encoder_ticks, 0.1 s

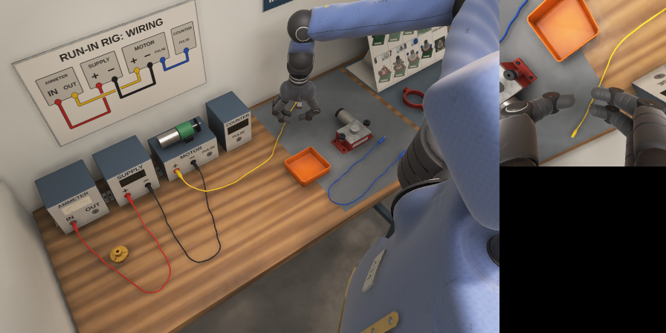R joints 96 100 -111 113 -77 -9 88, 424 -741 119, 2 -4 -100, 97 24 1, 21, tips 0 -23 158, 15 21 160, -15 21 160. Torso joints 855. Base. Camera 241 258 1142, 21 -58 -79, -95 -30 -3
3145,3185,789,3328,1177,1942,3051,21,0,-23,158,15,21,160,-15,21,160,855,0,0,2048

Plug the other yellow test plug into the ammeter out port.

3145,3186,794,3243,1177,1959,3030,21,0,-23,158,15,21,160,-15,21,160,856,0,0,2048
